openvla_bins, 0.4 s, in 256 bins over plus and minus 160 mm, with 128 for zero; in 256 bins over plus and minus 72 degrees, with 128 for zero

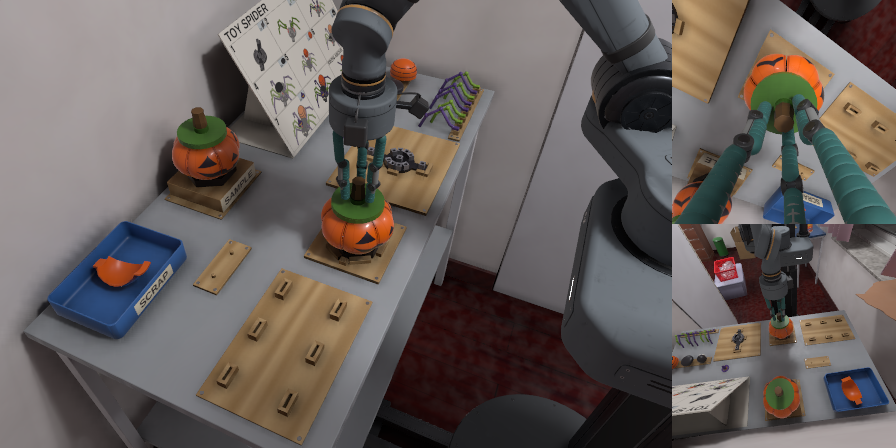R 39 -61 909, 0 69 72, 76 47 -45, 33. Base. Camera 757, 0 -69 -72

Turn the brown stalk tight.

128 128 128 128 70 66 67 128 128 128
